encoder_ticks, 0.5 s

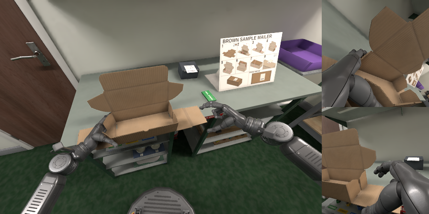R joints 8 63 -18 117 126 -27 -23, 410 -171 940, 4 83 -55, 85 26 46, 84, tips 15 -2 125, 24 97 125, 6 97 125, -10 40 66, -22 39 60. L joints -23 28 11 119 112 -31 6, 373 211 894, 30 -95 -4, -95 -30 -2, 96, tips 20 35 110, 19 -132 105, 4 -131 108, -13 -131 105, -31 -125 84. Torso joints 270. Base. Head 3 45. Camera 97 3 1358, 66 4 -75, 6 -100 0
2135,2761,1839,3374,3476,1743,1791,84,15,-2,125,24,97,125,6,97,125,-10,40,66,-22,39,60,1781,2369,2172,3398,3324,1692,2120,96,20,35,110,19,-132,105,4,-131,108,-13,-131,105,-31,-125,84,270,0,0,2048,2084,2563

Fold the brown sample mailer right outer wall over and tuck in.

2024,2601,2011,3286,3542,1547,1400,84,15,-2,124,24,97,125,7,96,125,-10,40,66,-21,39,60,1785,2346,2171,3379,3345,1676,2106,96,20,34,111,20,-127,109,4,-131,108,-13,-131,104,-31,-126,83,270,0,0,2048,2084,2563
